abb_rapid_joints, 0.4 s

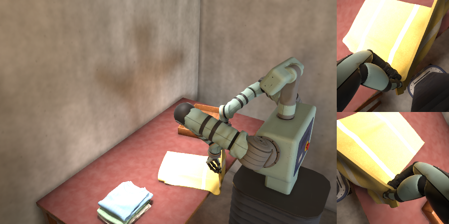R joints 65 67 -81 121 88 -72 71, 360 -189 129, -43 -10 -90, 82 38 -43, 0, tips 13 32 106, 19 41 105, 4 42 106. L joints 109 28 -122 125 -128 45 -62, 273 23 126, -52 -12 -85, -86 3 52, 0, tips 11 -31 105, 17 -41 105, 5 -40 105. Torso joints 327. Base. Camera -215 1124 1151, 51 -70 -50, -82 -57 -2
T_ROB_R: MoveAbsJ [65.2,66.5,-81.5,121.0,87.6,-71.9,70.9], vmax, fine, tool0;
T_ROB_R: g_MoveTo 0.0;
T_ROB_R: Set_thumb [12.7,31.7,105.6];
T_ROB_R: Set_index [19.0,41.2,105.3];
T_ROB_R: Set_middle [3.7,42.0,105.9];
T_ROB_L: MoveAbsJ [108.7,27.6,-122.3,124.6,-127.6,45.5,-61.9], vmax, fine, tool0;
T_ROB_L: g_MoveTo 0.0;
T_ROB_L: Set_thumb [10.7,-30.7,105.1];
T_ROB_L: Set_index [17.0,-41.2,105.2];
T_ROB_L: Set_middle [4.6,-40.0,105.5];
Set_torso [327.4];
Set_base [0.0,0.0,0.0];

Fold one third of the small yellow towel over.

T_ROB_R: MoveAbsJ [66.7,57.5,-82.8,107.4,93.8,-73.9,65.4], vmax, fine, tool0;
T_ROB_R: Set_thumb [14.4,54.0,96.9];
T_ROB_R: Set_index [15.7,27.2,98.6];
T_ROB_R: Set_middle [3.9,35.3,102.5];
T_ROB_L: MoveAbsJ [105.1,29.0,-125.2,116.8,-121.1,40.5,-68.5], vmax, fine, tool0;
T_ROB_L: Set_thumb [14.1,-50.8,97.4];
T_ROB_L: Set_index [16.2,-28.5,99.6];
T_ROB_L: Set_middle [4.4,-34.1,102.3];
